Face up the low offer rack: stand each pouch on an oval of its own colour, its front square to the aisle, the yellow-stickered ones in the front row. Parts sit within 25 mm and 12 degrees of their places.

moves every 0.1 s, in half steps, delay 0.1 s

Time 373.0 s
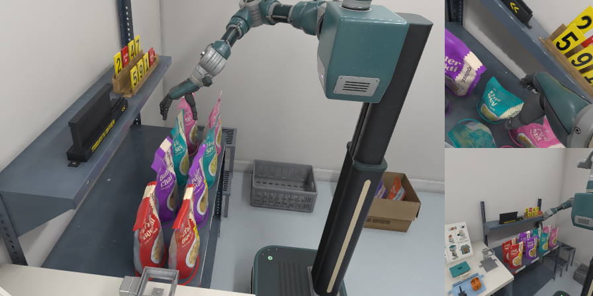C534 R475644515498600500400498492090t515494624i521599626m504599625r487600621l472599605e536570587

R609430487501500487500e529460525
R624442485502498482500
R630450483503498480500
R624456485503500480500
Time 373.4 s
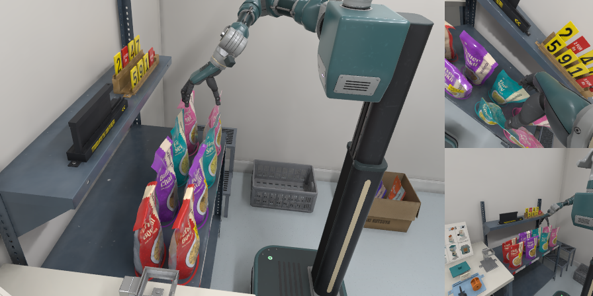C534 R496630513508600501401508492090t515494624i521599626m504599625r487600621l472599605e542561593

R603464488502500485500e515476509
R575474489501500487500
R539486491
R515496495
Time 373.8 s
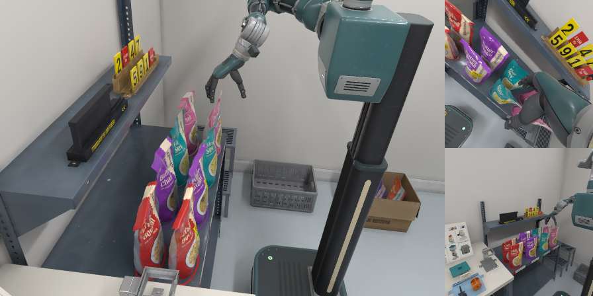C534 R515623512517599502402517492090t515494624i521599626m504599625r487600621l472599605e545557594

hold
hold
hold
hold
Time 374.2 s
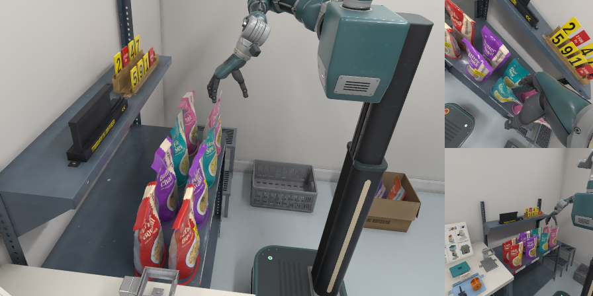C534 R516623512518598502402518492090t515494624i521599626m504599625r487600621l472599605e545557594

hold
hold
hold
hold
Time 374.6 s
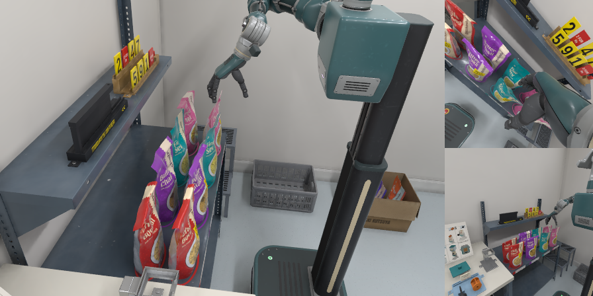C534 R516623512518598502402518492090t515494624i521599626m504599625r487600621l472599605e545557594

hold
hold
hold
hold
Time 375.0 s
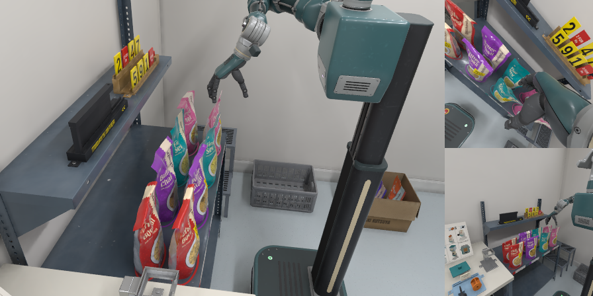C534 R516623512518598502402518492090t515494624i521599626m504599625r487600621l472599605e545557594

done
